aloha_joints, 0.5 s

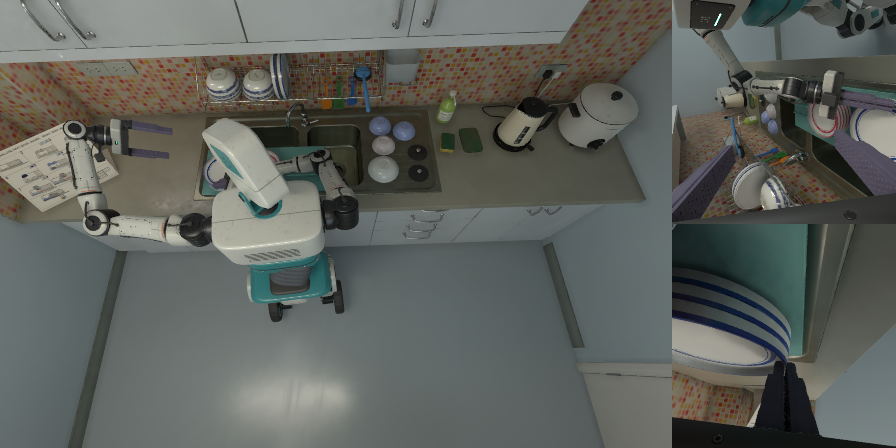R joints 68 -6 -100 78 45 -27 30, 417 306 58, 21 79 -57, -97 26 0, 2. L joints 91 82 -65 79 147 -102 23, 402 362 398, 8 -86 -50, -5 50 -86, 128. Torso joints 365. Base. Camera -392 -174 1350, 39 -3 -92, -12 -99 -2
[1.588, 1.423, -1.126, 1.374, 2.558, -1.778, 0.407, 1.00, 1.185, -0.100, -1.741, 1.367, 0.786, -0.464, 0.521, 0.02, 0.365, 0.000, 0.000, 0.000]

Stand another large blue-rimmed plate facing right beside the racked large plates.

[1.588, 1.424, -1.126, 1.375, 2.558, -1.777, 0.407, 1.00, 1.250, -0.073, -1.688, 1.458, 0.819, -0.538, 0.540, 0.00, 0.365, 0.000, 0.000, 0.000]
